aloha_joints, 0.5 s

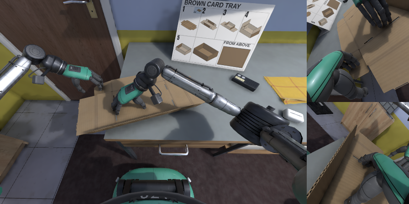R joints 62 18 -63 97 77 -73 -39, 415 99 795, 0 3 -100, -23 97 3, 96, tips 15 -13 122, 21 106 124, 4 107 125, -13 107 121, -28 104 102. L joints 47 56 -30 86 94 -79 -63, 529 304 796, 1 1 -100, -27 96 0, 63, tips 15 -8 124, 21 -85 126, 5 -86 125, -13 -86 122, -28 -97 106. Torso joints 182. Base. Head 0 44. Camera 166 0 1217, 56 0 -83, 0 -100 0
[0.815, 0.979, -0.532, 1.496, 1.646, -1.373, -1.101, 0.65, 0.015, -0.008, 0.124, 0.021, -0.085, 0.126, 0.005, -0.086, 0.125, -0.013, -0.086, 0.122, -0.028, -0.097, 0.106, 1.080, 0.317, -1.100, 1.691, 1.342, -1.276, -0.684, 1.00, 0.015, -0.013, 0.122, 0.021, 0.106, 0.124, 0.004, 0.107, 0.125, -0.013, 0.107, 0.121, -0.028, 0.104, 0.102, 0.182, 0.000, 0.000, 0.000, 0.001, 0.767]

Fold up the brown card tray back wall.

[0.808, 0.974, -0.534, 1.485, 1.642, -1.366, -1.113, 0.65, 0.015, -0.008, 0.124, 0.021, -0.086, 0.126, 0.004, -0.086, 0.125, -0.013, -0.086, 0.122, -0.028, -0.090, 0.109, 1.069, 0.319, -1.100, 1.682, 1.345, -1.264, -0.699, 0.92, 0.014, -0.007, 0.123, 0.022, 0.106, 0.124, 0.004, 0.104, 0.125, -0.013, 0.106, 0.121, -0.028, 0.104, 0.103, 0.182, 0.000, 0.000, 0.000, 0.000, 0.767]
